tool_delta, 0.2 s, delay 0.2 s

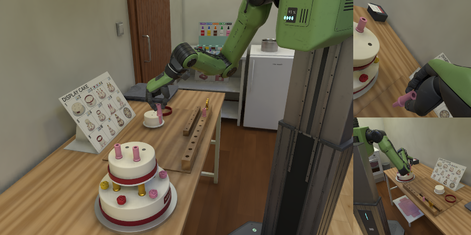R -80 400 915, 0 99 17, -100 0 -2, 10, tips 14 32 124, 24 57 126, 6 56 125, -10 43 56. Base. Camera 676, -1 44 90, 100 3 0

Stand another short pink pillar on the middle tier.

R589562453494500468490t502515495i498490496m500494497r500500500 B500500500
